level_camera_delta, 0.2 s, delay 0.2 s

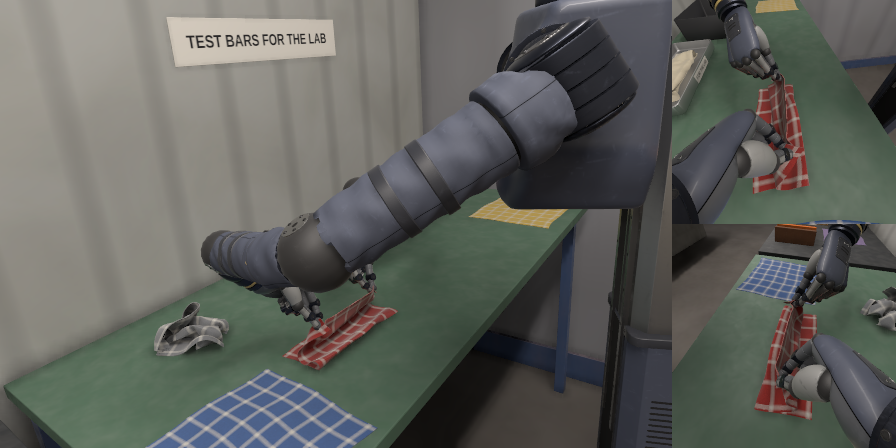R 38 458 954, 41 86 -30, -73 11 -68, 0, tips 13 49 123, 16 58 125, 7 46 63, -10 42 56, -22 42 51. L -84 457 802, 41 86 -31, -44 -11 -89, 0, tips 18 -52 122, 15 -63 125, 6 -45 63, -10 -43 56, -22 -42 51. Base. Camera 530, -3 31 95, 100 9 0

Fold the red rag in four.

R515452490508500510501t506532482i507467482m500500500r499500500l501500500 L511452494508500511501t502472483i507534483r500500500l501500501 B500500500
